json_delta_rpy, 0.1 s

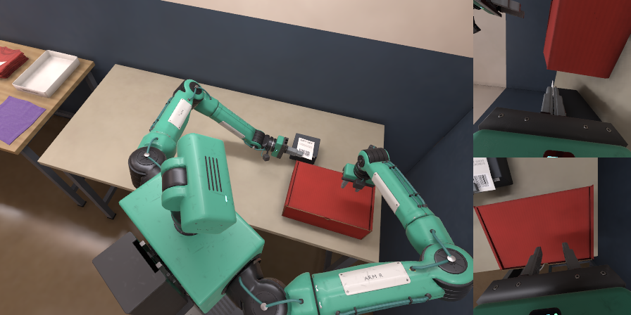R 623 -188 1038, 4 4 -100, 50 -86 -1, 42. L 674 74 916, 49 -86 -12, -7 10 -99, 0. Base. Camera -42 -256 2019, 38 39 -84, 73 -68 1

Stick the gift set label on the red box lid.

{"left": {"grip": 0.01}}
